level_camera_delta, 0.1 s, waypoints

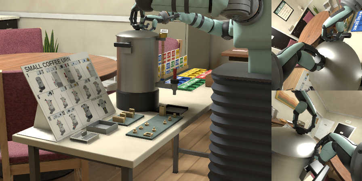R 37 210 1995, -45 79 -41, -87 -49 3, 0, tips 14 34 89, 16 42 91, 6 38 53. L 9 172 1914, 0 100 -1, 59 -1 -81, 29, tips 12 -20 104, 20 -61 105, 5 -61 105. Base. Camera 548, 0 24 97, 100 0 0

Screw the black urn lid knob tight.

R499503499500500500500t502509496i502491495m500500499 L499500500500578499486t501487497i499509498m500508498 B500500500
